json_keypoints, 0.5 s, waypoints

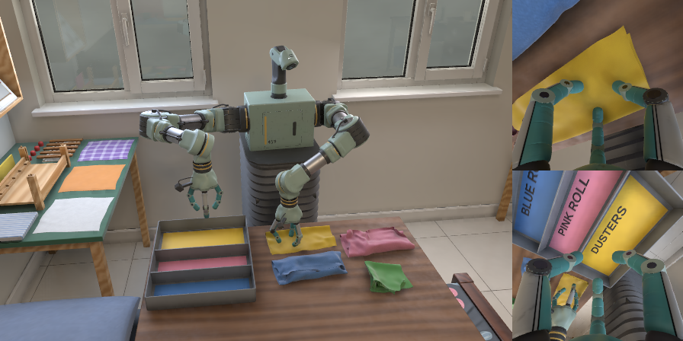R 495 -337 188, 0 0 -100, -100 1 0, 50, tips 0 -33 146, 29 16 147, -28 17 147. L 477 -50 17, 0 0 -100, -1 -100 0, 49, tips 0 33 147, 28 -16 147, -28 -16 147. Base. Camera 1727 -330 973, -88 12 -47, 14 99 -2
{"right": {"points": [494.6, -337.0, 308.0, 529.6, -337.1, 188.0, 459.8, -336.5, 188.0], "thumb": [0.0, -32.9, 146.3], "index": [28.6, 16.5, 146.6], "middle": [-28.3, 16.6, 146.7]}, "left": {"points": [476.9, -50.4, 136.8, 476.9, -84.9, 16.8, 477.4, -15.6, 16.8], "thumb": [0.0, 33.1, 146.6], "index": [28.2, -16.1, 146.9], "middle": [-28.3, -16.0, 146.9]}, "base": [0.0, 0.0, 0.000]}

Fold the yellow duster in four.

{"right": {"points": [494.7, -336.9, 308.1, 529.8, -337.0, 188.1, 459.8, -336.5, 188.0], "thumb": [0.0, -33.1, 146.3], "index": [28.9, 16.7, 146.5], "middle": [-28.3, 16.7, 146.6]}, "left": {"points": [480.1, -72.2, 159.2, 479.8, -107.4, 39.2, 480.3, -36.8, 39.3], "thumb": [0.0, 32.5, 146.6], "index": [29.0, -16.6, 146.8], "middle": [-28.8, -16.1, 146.9]}, "base": [0.0, 0.1, 0.001]}
